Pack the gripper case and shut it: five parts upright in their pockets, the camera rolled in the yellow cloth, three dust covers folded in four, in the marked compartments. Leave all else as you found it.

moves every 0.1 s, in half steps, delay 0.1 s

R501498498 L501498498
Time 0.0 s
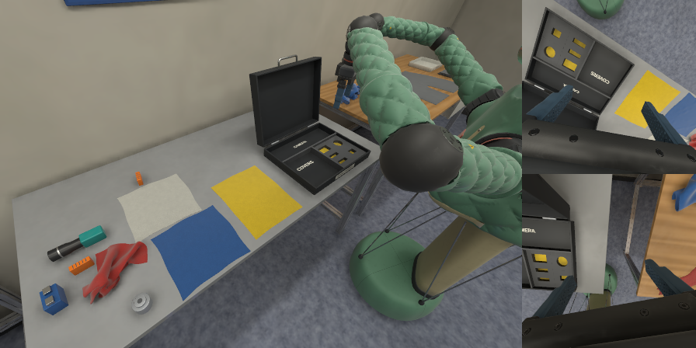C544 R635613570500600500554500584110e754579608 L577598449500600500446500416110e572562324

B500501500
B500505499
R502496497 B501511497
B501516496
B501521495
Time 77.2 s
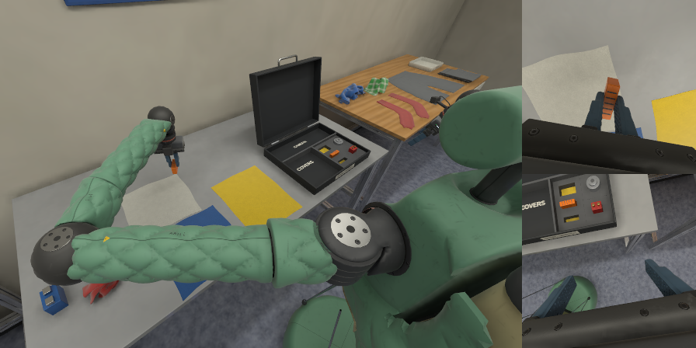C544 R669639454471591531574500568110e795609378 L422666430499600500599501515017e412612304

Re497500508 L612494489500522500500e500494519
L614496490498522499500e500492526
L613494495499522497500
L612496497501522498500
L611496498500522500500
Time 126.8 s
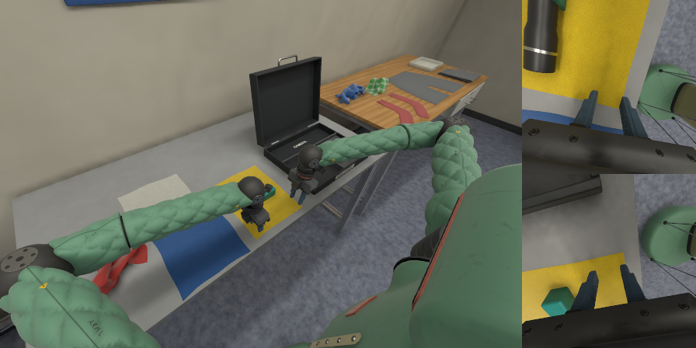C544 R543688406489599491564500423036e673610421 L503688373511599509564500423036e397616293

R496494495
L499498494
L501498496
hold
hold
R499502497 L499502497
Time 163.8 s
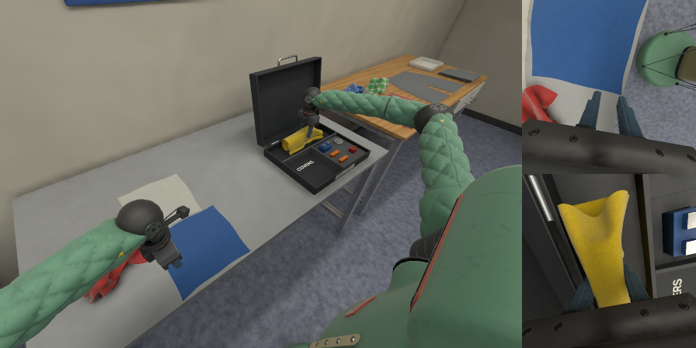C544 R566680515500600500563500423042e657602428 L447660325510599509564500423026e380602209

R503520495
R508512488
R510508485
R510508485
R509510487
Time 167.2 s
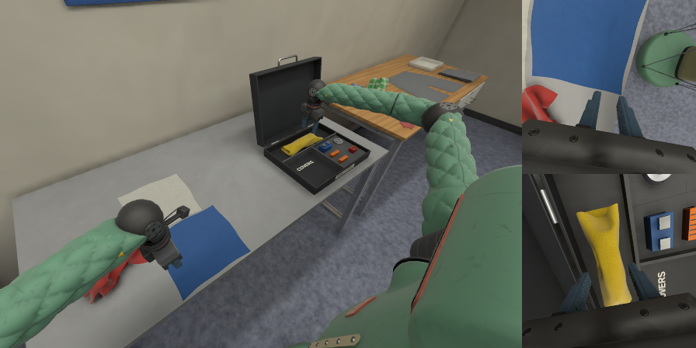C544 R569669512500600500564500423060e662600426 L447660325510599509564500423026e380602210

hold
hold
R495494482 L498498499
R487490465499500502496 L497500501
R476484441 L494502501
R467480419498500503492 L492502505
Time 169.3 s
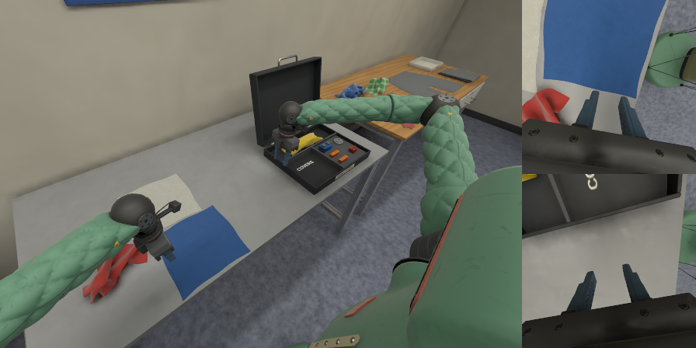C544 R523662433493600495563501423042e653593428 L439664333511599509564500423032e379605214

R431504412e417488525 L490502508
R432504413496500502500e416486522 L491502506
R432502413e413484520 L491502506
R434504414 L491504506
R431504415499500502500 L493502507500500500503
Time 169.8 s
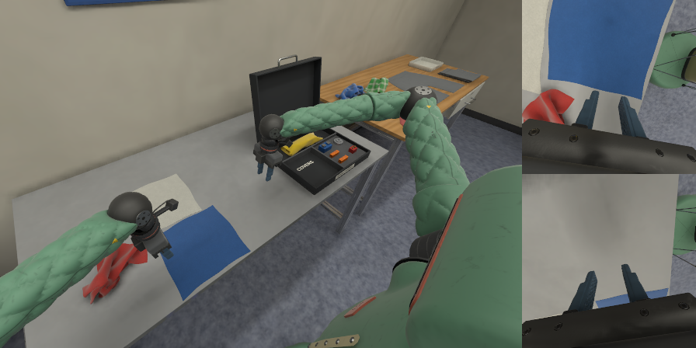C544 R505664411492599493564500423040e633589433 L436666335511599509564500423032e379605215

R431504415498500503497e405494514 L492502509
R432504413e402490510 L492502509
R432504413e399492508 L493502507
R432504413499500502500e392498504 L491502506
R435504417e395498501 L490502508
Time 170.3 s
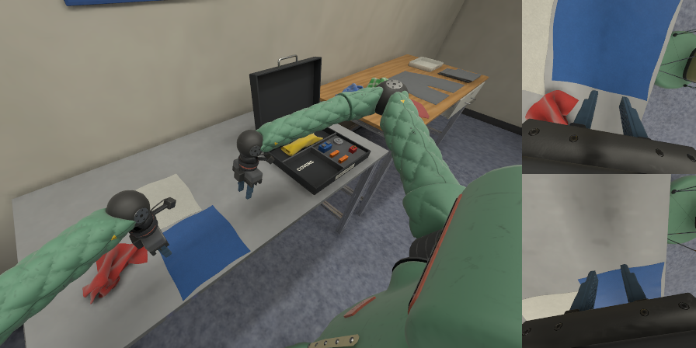C544 R487666389491599492564500423037e609586436 L433667337511599509564500423035e379606216

R441504426498500503500e408500498 L493502507
R457502446 L497500505
R473500461 L501498503
R489498481
hold
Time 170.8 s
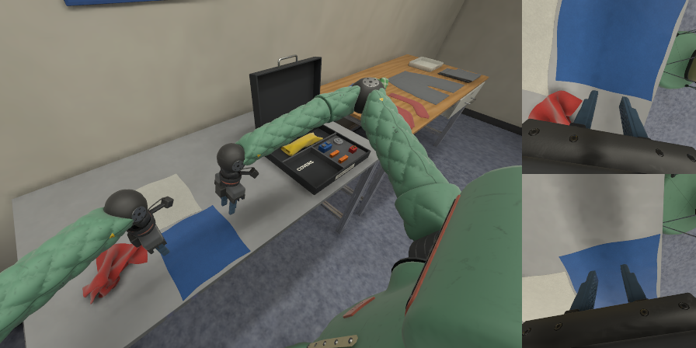C544 R476667376489599491564500423037e593585435 L432668339511599509564500423035e379606217

hold
hold
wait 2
R504498501
R506498502
hold
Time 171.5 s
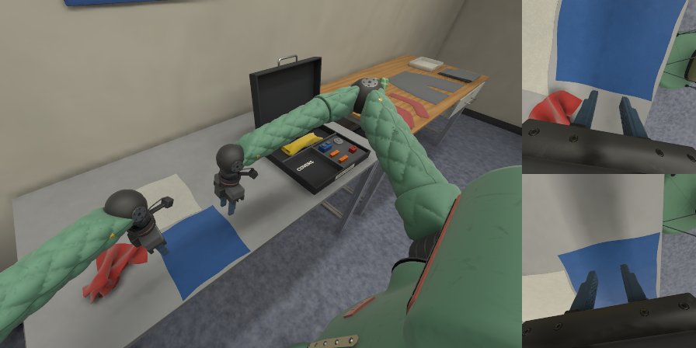C544 R476667376489599491564500423037e593585435 L432668339511599509564500423035e379606217

hold
hold
R501506498 L502506501
R501516498 L502516501e500504512
R500534500 L502532501
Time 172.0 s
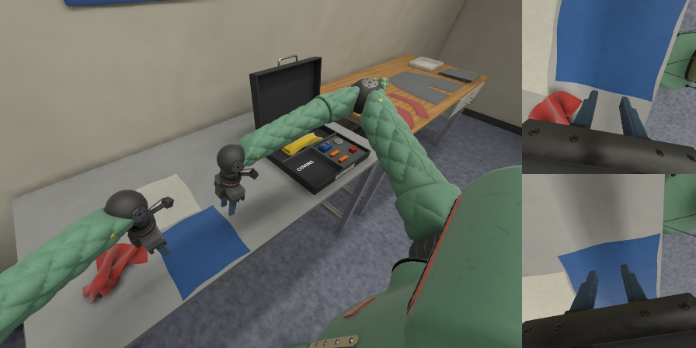C544 R476669376489599491564500423037e593587435 L432670339511599509564500423035e379606217

R500546500e479530503 L502544501
R499554497e476530504 L502552501
R499558497e481532504 L502556501
R499560497 L503558499
R498556499 L503554499502500501500
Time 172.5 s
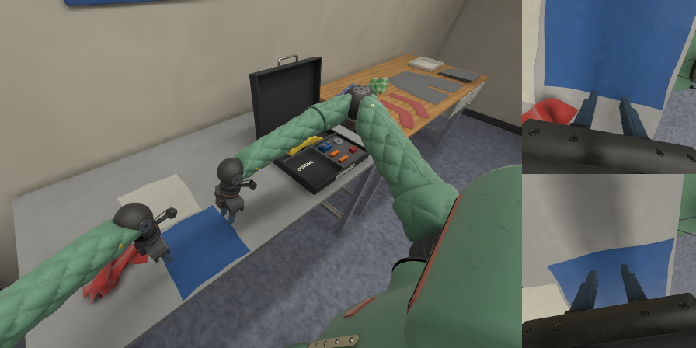C544 R476682376489599491564500423037e590592436 L431683339511599509564499423035e379610218

R498550499 L502548501
R499544497 L502544501
R501528498 L503528499
R503516499 L504516498
R503506499 L503504499
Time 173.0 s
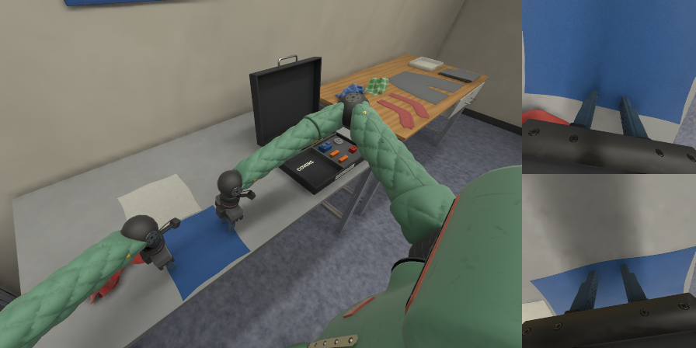C544 R475694376489599491564500423037e587599436 L431694339511599509564500423035e379616219

R503502499 L503500499
R503500499500500500497
R503500499500500500496
L502498501
R503500499500500500503
hold
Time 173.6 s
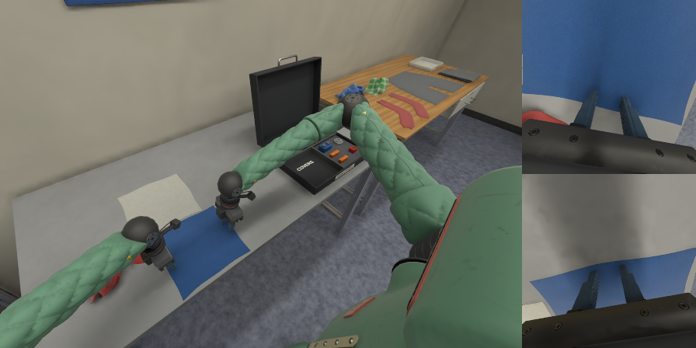C544 R475694376489599491564500423034e587600436 L431695339511599509564500423035e379617219

hold
hold
R503502499 L503500499
R503502499500500500495 L503500499500500500495
hold
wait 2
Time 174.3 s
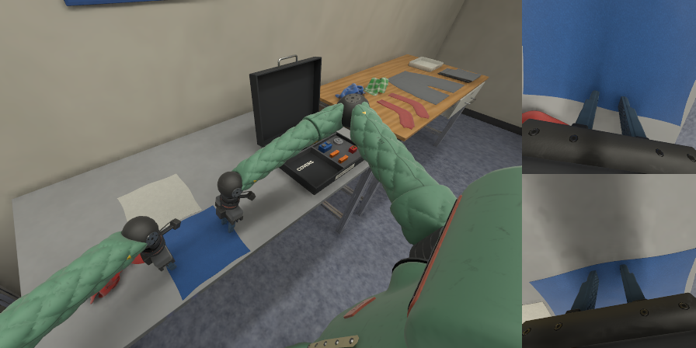C544 R475694376489599491564500423032e587600436 L431695339511599509564500423031e379617219

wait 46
R503504499500500500494 L503502499500500500495
hold
hold
hold
R503504499499500502495 L503500499500500500495
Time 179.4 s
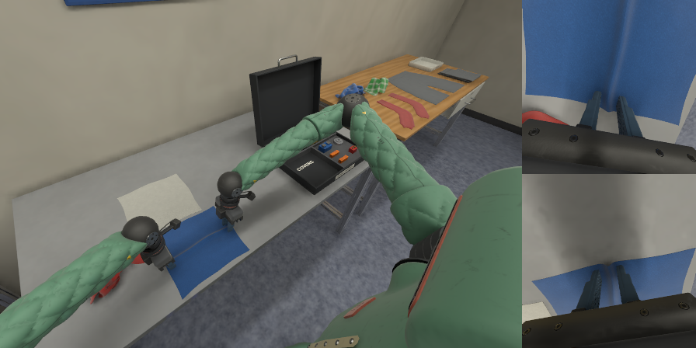C544 R475694376490599492564500423026e586600436 L431695339511599509564500423026e379617219

hold
R503504499500500500500
hold
hold
hold
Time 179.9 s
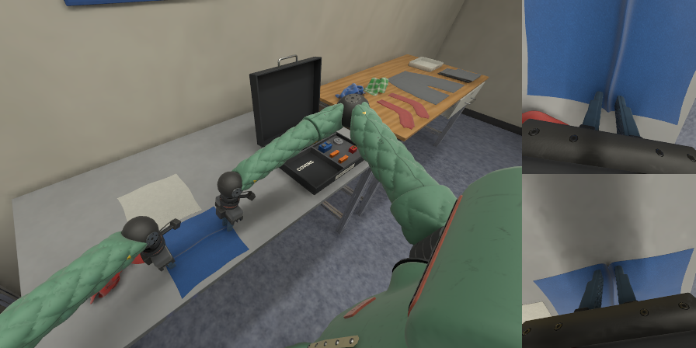C544 R475694376489599491564500423021e586600436 L431695339511599509564500423021e379617219

hold
hold
hold
hold
hold
hold
hold
hold
hold
hold
hold
hold
hold
hold
hold
hold
hold
hold
hold
hold
hold
hold
hold
hold
hold
hold
hold
hold
hold
hold
hold
hold
hold
hold
hold
hold
hold
hold
hold
hold
hold
hold
hold
hold
R503504499500500500495 L503502499500500500495
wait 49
R504504501499500502495 L503502499500500500495
hold
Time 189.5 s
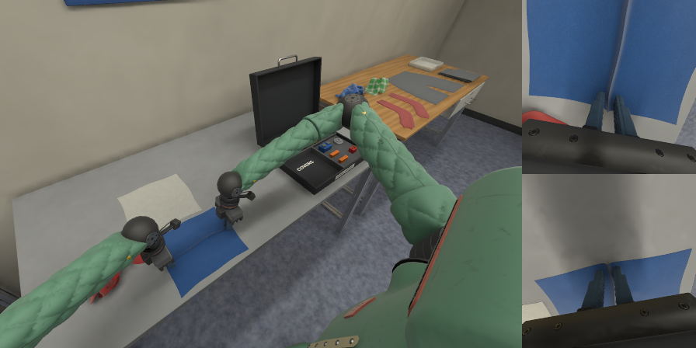C544 R475694376489599491564500423016e587600436 L431695339511599509564500423016e379617219

R503504499500500500500 L503502499499500502495
hold
L503500499500500500497
hold
L503502499500500500504
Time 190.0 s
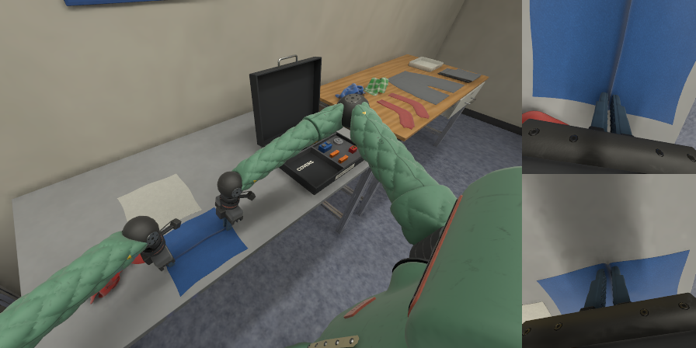C544 R475694376489599491564500423011e586600436 L431695339511599509564500423006e379617219

hold
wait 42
R503504499500500500497 L503500499500500500497
hold
hold
L503502499500500500505
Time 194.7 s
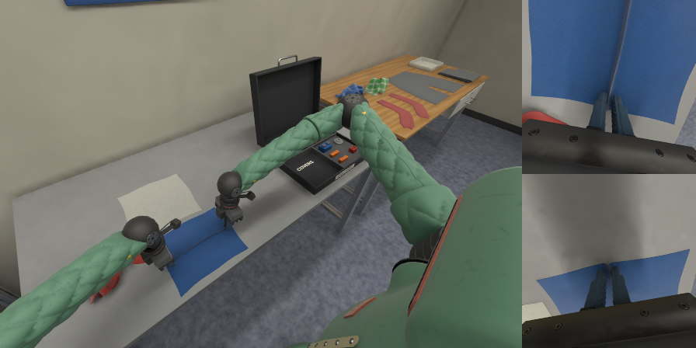C544 R475694376490599492564500423006e586600436 L431695339511599509564500423004e379617220

R503504499499500502495 L503502499500500500495
hold
hold
hold
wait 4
R503496499e496498499 L503494499
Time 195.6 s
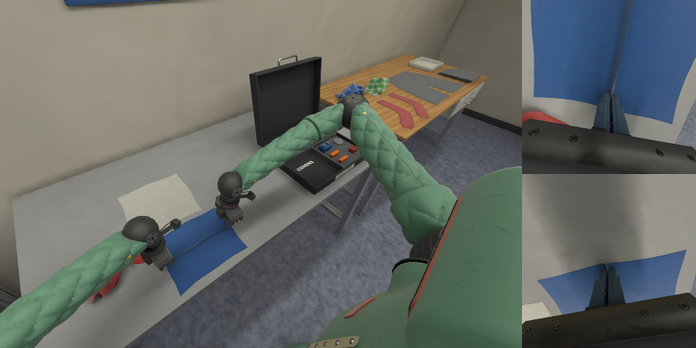C544 R475694376489599491564500423002e587600436 L431695339511599509564500423002e379617220

R503488499 L503486499
R503474499 L503472499
R506460499 L503458499e498480506
R506452499 L503450499
R503450499 L503450499
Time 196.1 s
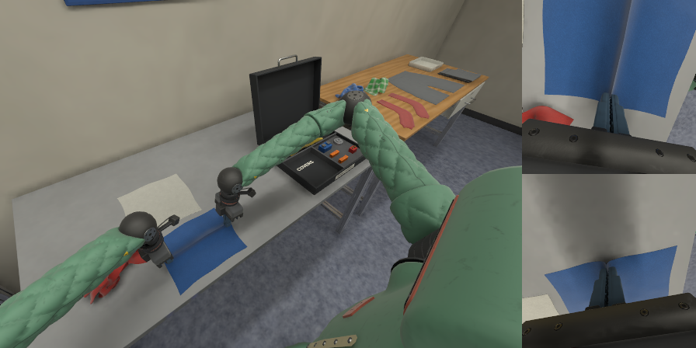C544 R475689376489599491564500423002e588597436 L431689339511599509564500423002e379614219

R501450498 L503450499
R503452499e498478496 L502450501
R503450499 L502450501
R503450499 L503452499
R503452499 L503452499
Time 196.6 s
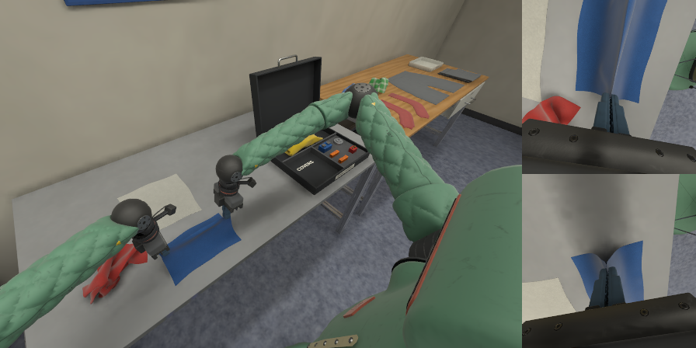C544 R475675375489599491564500423002e590589435 L431675339511599509564500423002e379608218

R503450499 L502450501
R503450499 L502450501
R503452499 L503450499
R503452499e498480496 L503452499e503480507
R503454499e499476494 L503454499
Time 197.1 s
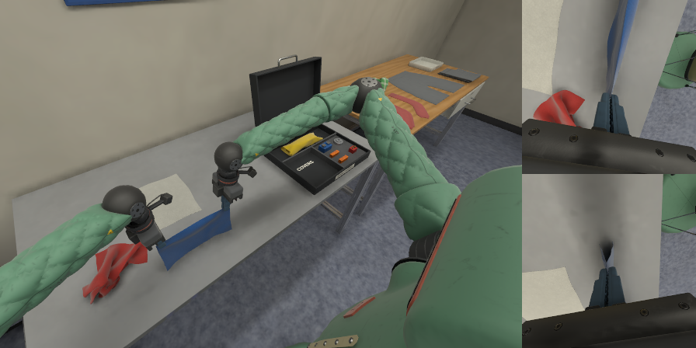C544 R475663376489599491564500423002e593583434 L431663340511599509564500423002e379603217

R503464499e495490497 L503464499
R503478499e496500499 L503478499
L502488501
R503496499
hold
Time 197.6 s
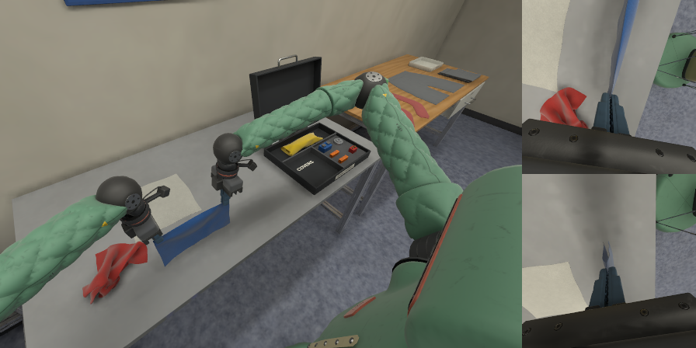C544 R475658375489599491564500423002e593580434 L431658340511599509564500423002e379601217

hold
hold
hold
B500499500
B501492500
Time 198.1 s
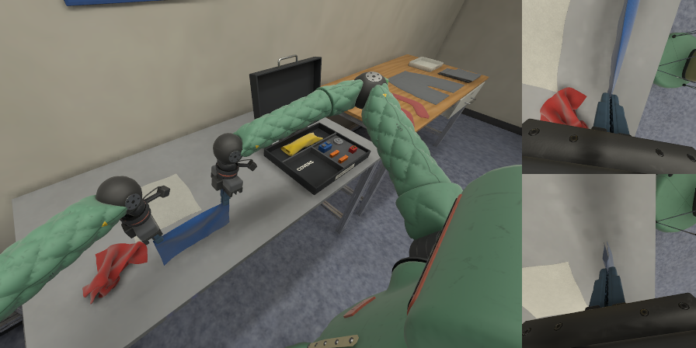C544 R475658375489599491564500423002e593580434 L431658340511599509564500423002e379601217

B504479500
R507498504 B507465499
B508454498
B510444498
B511442498
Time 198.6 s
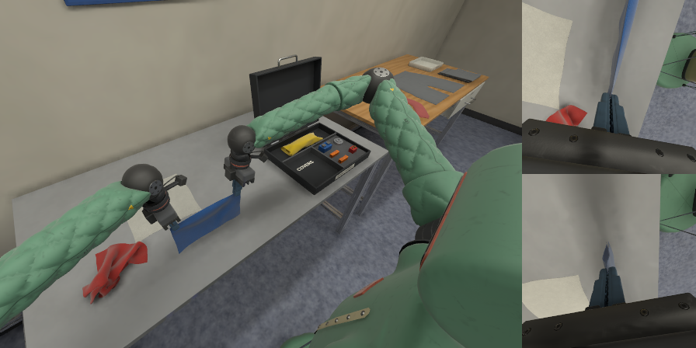C544 R489658392489599491563500423002e608581449 L445658356511599509563500423002e392601235

B511442497
B509446497
B508454498
B506467498
B503481498
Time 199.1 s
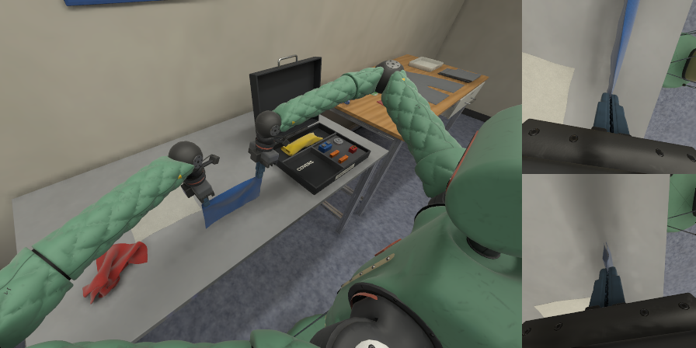C544 R505658411489599491563500422002e622580466 L461658375511599509563500422002e406601251

hold
hold
hold
hold
hold
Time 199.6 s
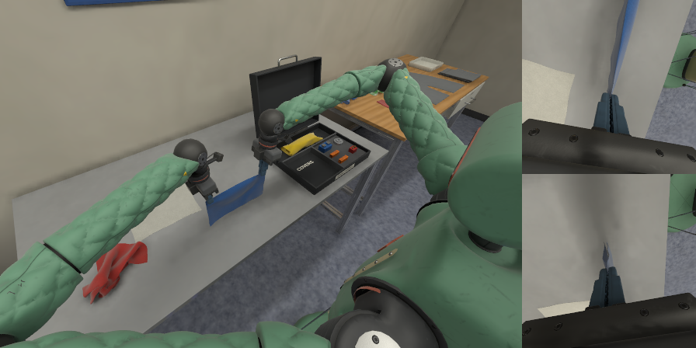C544 R506657412489599492563500422002e626580469 L462658377511599509563500422002e409601255

R505498503500500500500
hold
hold
hold
hold
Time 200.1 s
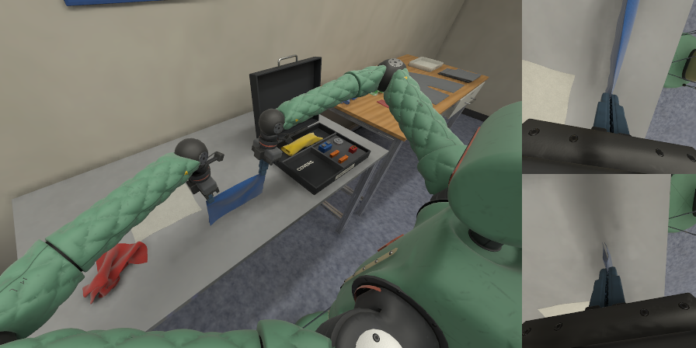C544 R507658413489599492563500422002e625580469 L462658377511599509563500422002e409601256

hold
R508498498 L509498497
R514500493 L514500493
R523502484 L523502484
R531504477 L531502477
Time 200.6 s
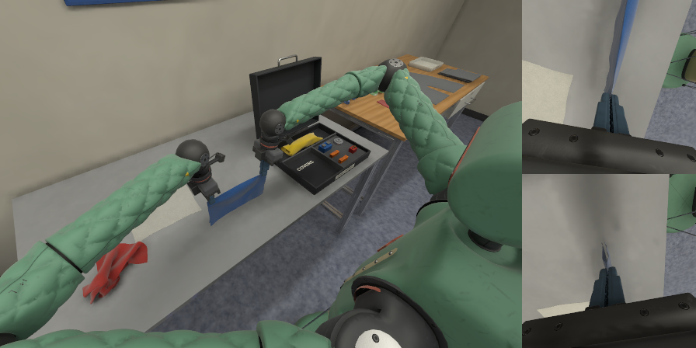C544 R509658411489599492563500422002e627580469 L465658376511599509563500422002e409601255

R535504475 L536502474
R536504474 L536504474
R535506475 L536506474
R537506476e513504502 L539506473500498500500
R538506475498498499500e513502502 L539504473e499500502
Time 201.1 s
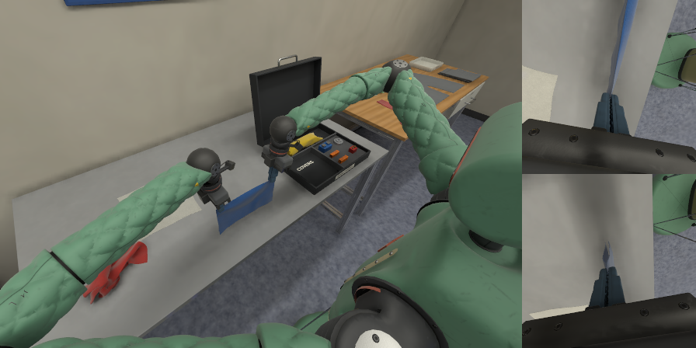C544 R517660405489599492563500422002e630581470 L473660370511599509563500422002e409602253

R536506474 L537504472e500498500
R535508475 L536506474498500499500
R532512480498500499500 L532514480497500498500
R518522495492500495500 L516522494492500495500
R501528510486500489500 L499528509488500490500
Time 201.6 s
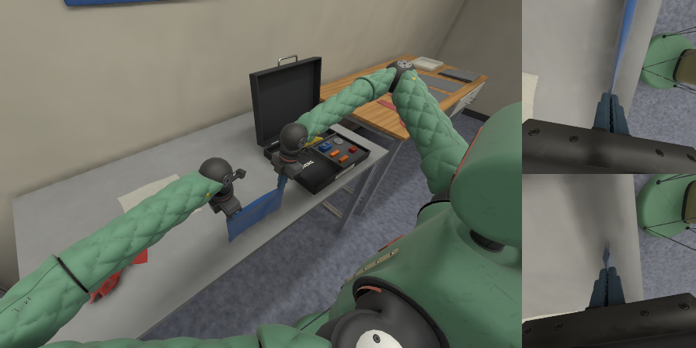C544 R525664400491599489563497423002e635583470 L481664363513599507563497423002e409603253

R488530518484500487500 L488530518484500487500
R485530519486500489500 L487528520484500487500
R487528520486500489500 L485524519484500487500
R487526520484500487500 L485524519484500487500
R485524519484500487500 L487524520484500487500
